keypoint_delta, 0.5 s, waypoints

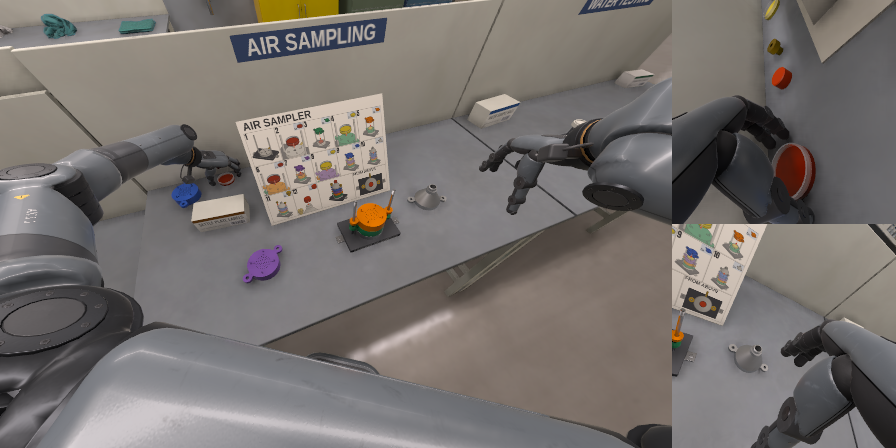R 329 318 322, 0 100 1, 2 -1 100, 96, tips 17 -10 123, 29 104 124, 6 104 124, -13 40 66. L -409 573 622, -16 96 22, -78 1 -62, 76, tips 16 0 124, 28 -93 124, 6 -93 124, -13 -40 67. Base. Camera 592, 0 81 58, 100 0 0

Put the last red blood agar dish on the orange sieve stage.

R500500500500500505500500496t500501500i500500500r500500500 L500500500514500511486500489t500493500i498512500m500510500r500500500 B500500500
